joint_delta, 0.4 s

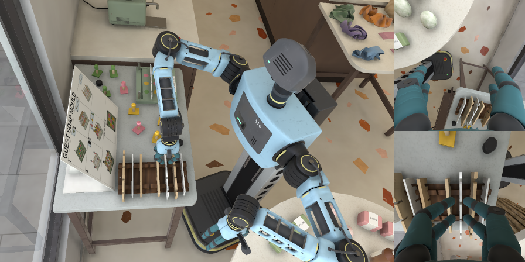R joints 106 31 -112 113 -82 73 96, 398 -76 963, -1 -1 -100, -95 31 0, 14, tips 19 -15 131, 19 15 131, -19 15 131, -19 -15 131. L joints 95 84 -82 133 -81 99 47, 345 297 1049, 0 0 -100, 100 -5 0, 112, tips 19 66 131, 19 -66 131, -19 -66 131, -19 66 131. Torso joints 724. Base. Camera 691 454 2031, -35 -46 -81, -90 41 16

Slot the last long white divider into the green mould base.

R463428502442483476521499t500500500i500500500m500501500r500500500 L500501500501501499500500 B500500500
